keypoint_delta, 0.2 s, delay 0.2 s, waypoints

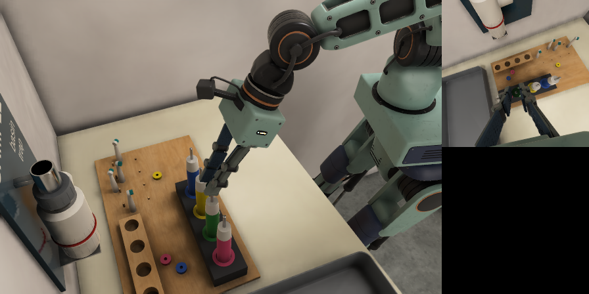R -15 497 408, -40 90 -14, -31 1 95, 21. Base. Camera 721, 0 71 70, 100 0 0

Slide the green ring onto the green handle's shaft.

R499504500499499505501499497 B500500500
